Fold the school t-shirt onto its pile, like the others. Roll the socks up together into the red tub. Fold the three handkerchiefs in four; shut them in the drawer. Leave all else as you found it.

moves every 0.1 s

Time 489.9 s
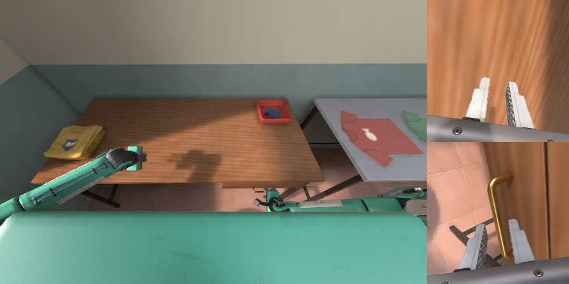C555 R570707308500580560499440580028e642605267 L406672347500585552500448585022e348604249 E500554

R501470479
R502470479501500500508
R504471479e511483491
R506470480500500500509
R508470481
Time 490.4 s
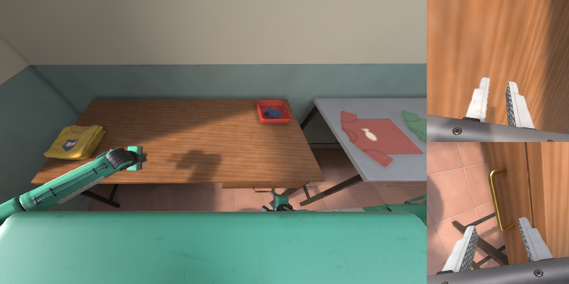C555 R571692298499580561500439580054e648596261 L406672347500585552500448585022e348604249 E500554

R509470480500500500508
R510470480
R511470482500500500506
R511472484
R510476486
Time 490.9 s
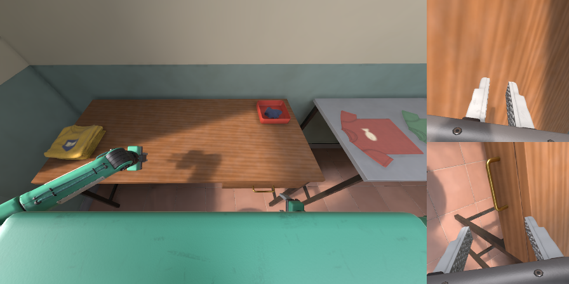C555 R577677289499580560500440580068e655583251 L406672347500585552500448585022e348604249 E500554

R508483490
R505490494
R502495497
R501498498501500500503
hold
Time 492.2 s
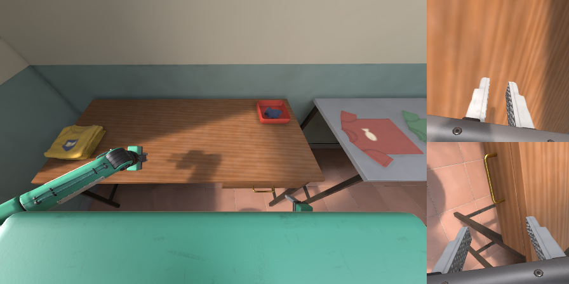C555 R579672286499579561500439579071e657578247 L406672347500585552500448585022e348604249 E500554

done
